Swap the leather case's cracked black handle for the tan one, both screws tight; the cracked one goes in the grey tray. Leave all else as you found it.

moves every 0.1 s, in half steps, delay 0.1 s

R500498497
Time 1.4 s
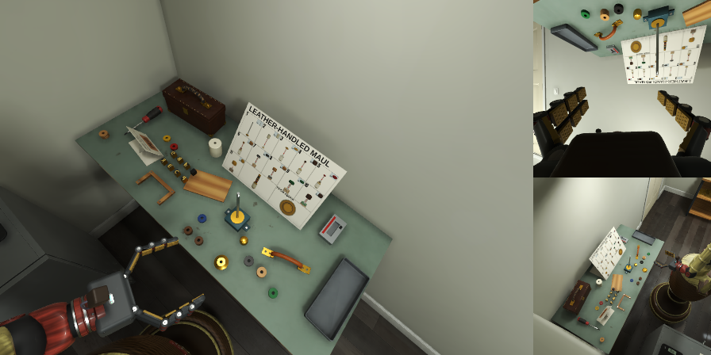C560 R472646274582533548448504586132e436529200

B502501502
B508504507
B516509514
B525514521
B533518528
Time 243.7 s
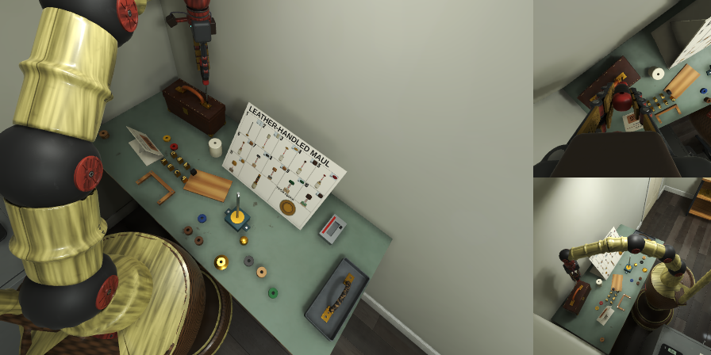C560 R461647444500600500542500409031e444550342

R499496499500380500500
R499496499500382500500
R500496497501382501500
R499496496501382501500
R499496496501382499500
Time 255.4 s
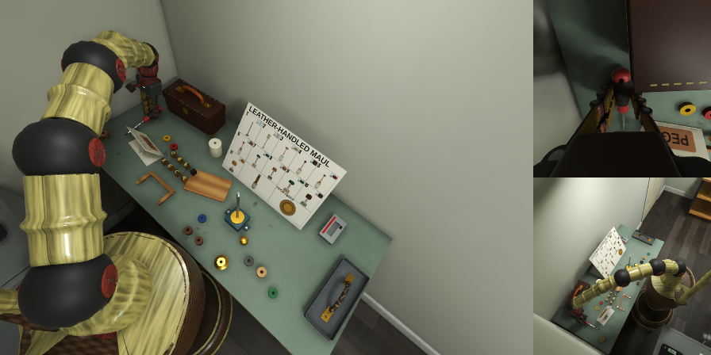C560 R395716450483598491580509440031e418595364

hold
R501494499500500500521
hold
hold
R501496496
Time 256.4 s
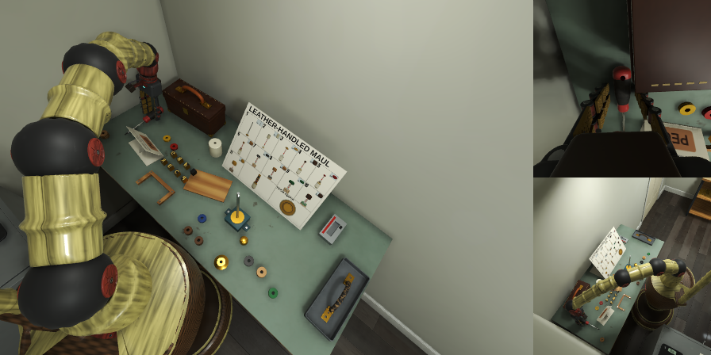C560 R395716450483598491580509440052e418596364

R501492496
R501484496
R501470499
R501456499
R504436499
R507422499
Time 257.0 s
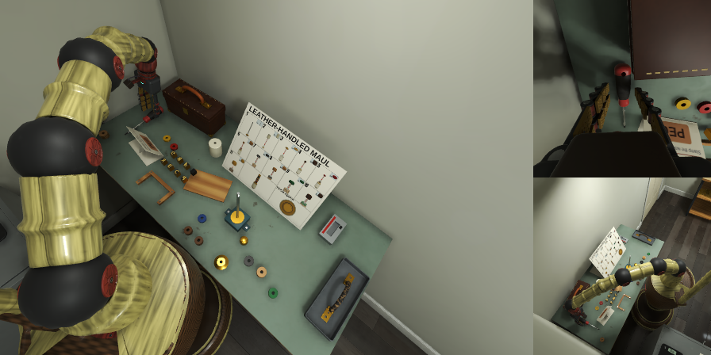C560 R395709450483598491580509440052e418590362

R507408501
R507406499
R506414500
R504428499
R503450497
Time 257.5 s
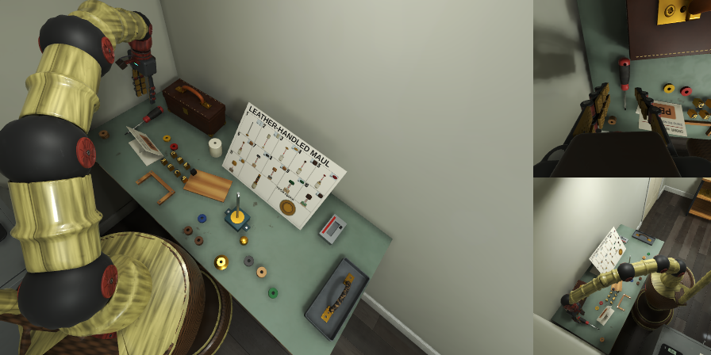C560 R396688450483598492580509440052e419578359

R504464499
R503482497
hold
hold
hold
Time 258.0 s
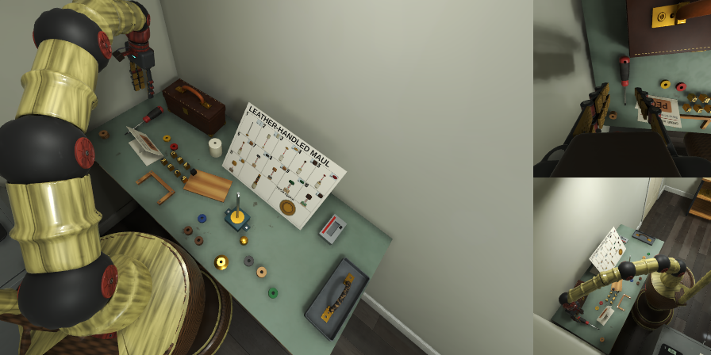C560 R397684451483598491580509440052e420577358

hold
hold
hold
hold
hold
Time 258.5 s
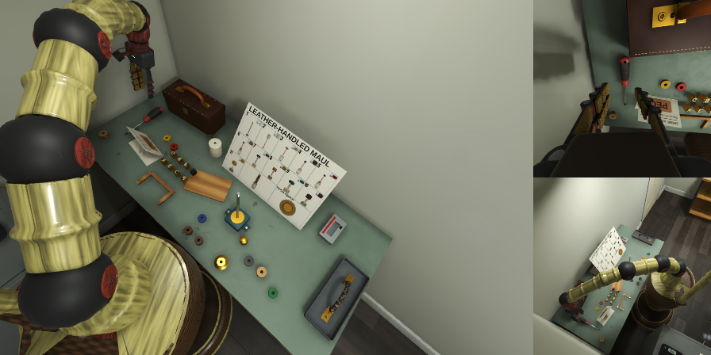C560 R397684451483598491580509440052e420577358

hold
hold
hold
hold
hold
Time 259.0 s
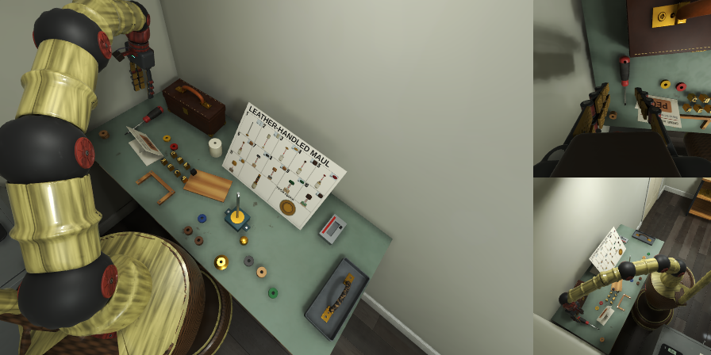C560 R397684451483598491580509440052e420577358

done
